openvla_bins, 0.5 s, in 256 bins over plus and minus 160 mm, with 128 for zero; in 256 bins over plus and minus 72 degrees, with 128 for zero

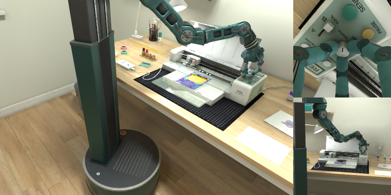R 522 -119 1072, 10 78 62, -86 -24 44, 14, tips 0 -15 152, 14 8 152, -13 8 152. Base. Camera 626, 3 -83 -56

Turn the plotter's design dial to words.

129 127 128 128 103 111 1 128 118 133 141 136 136 115 135 136 128 128 128
